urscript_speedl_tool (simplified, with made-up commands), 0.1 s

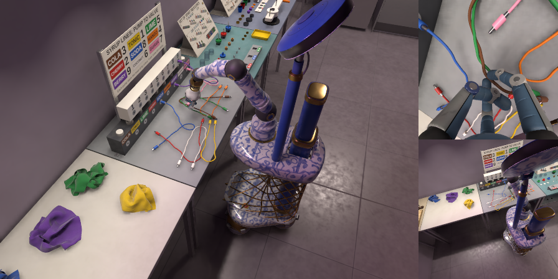R -134 1241 1401, -24 97 8, 92 26 -29, 15, tips 0 28 101, 9 2 144, -9 2 144. Base. Camera 2169, -1 74 67, 100 1 0

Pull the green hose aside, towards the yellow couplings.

speedl(in_tool([-0.031, 0.013, 0.093, 0.00, 0.00, 0.00]), a=5)
rq_move(255)
set_thumb([0.000, 0.000, 0.000])
set_index([0.000, 0.000, 0.000])
set_middle([0.000, 0.000, 0.000])
set_base([0.000, 0.000, 0.00])
